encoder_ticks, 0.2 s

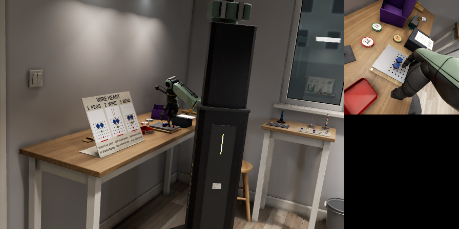R joints -45 -6 122 -19 -105 74, 375 242 86, -18 26 -95, 81 -51 -30, 59, tips 19 3 149, 19 110 150, 8 52 90, -13 48 79. Torso joints 764. Base. Camera -1837 470 581, 97 -12 -20, -10 -99 9
1533,1985,3436,1835,851,2891,59,19,3,149,19,110,150,8,52,90,-13,48,79,764,0,0,2048

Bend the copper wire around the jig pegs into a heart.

1529,1987,3430,1820,855,2882,53,19,9,149,19,103,150,8,52,90,-13,48,79,764,0,0,2048
